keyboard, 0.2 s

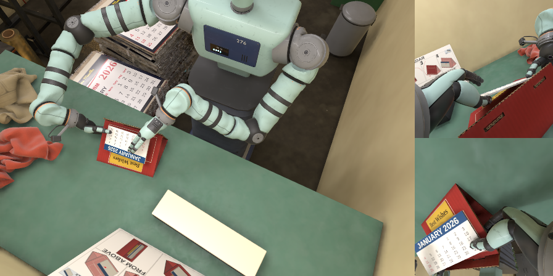R -317 854 432, 98 9 -19, -2 95 32, 6, tips 13 16 106, 16 36 97, 5 34 91. L -201 810 383, -50 87 -4, 43 28 86, 41, tips 11 -33 104, 16 -87 104, 4 -86 104. Base. Camera 904, 2 90 44, 100 -2 0

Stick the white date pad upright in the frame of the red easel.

R> x6 L> d2 f3 w2 i6 q1 l1 x2
